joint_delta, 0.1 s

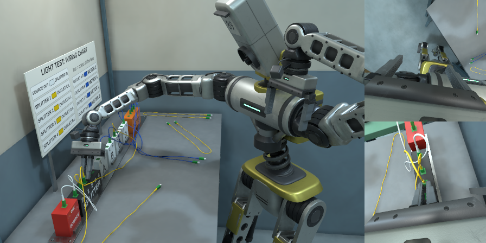R joints 85 55 -99 68 120 -51 -52, 586 -320 94, 36 45 -82, 79 -61 0, 7. L joints 152 57 -82 135 -26 101 -92, 158 176 387, 8 -5 -100, -1 -100 5, 110. Torso joints 447. Base. Camera 792 742 726, -46 -80 -39, -86 51 -3

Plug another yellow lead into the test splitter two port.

R498500500500500502498523 B500500500
